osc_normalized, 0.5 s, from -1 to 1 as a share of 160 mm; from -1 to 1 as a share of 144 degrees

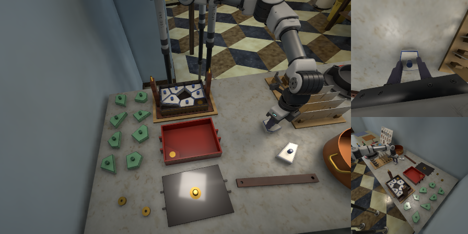R 831 253 37, 0 -1 -100, -41 91 -1, 38. Base. Camera 1134 -131 623, -56 -2 -83, 10 99 -9

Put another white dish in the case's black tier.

[0.000, 0.000, 0.002, 0.002, -0.001, 0.000, 1.00, 0.000, 0.000, 0.000]
